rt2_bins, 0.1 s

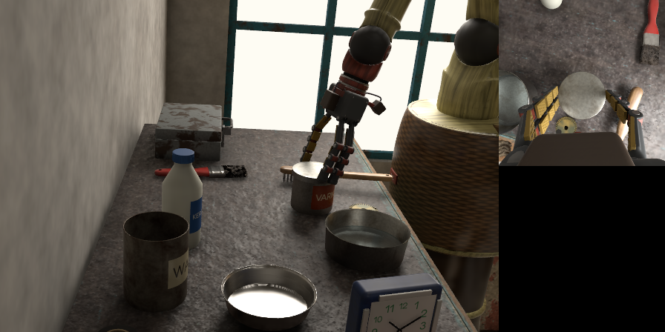R 471 300 96, 31 9 -95, 30 -95 1, 99. Camera 701 1503 561, -6 -93 -36, -100 4 7

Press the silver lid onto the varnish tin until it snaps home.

0 128 128 127 128 128 128 91
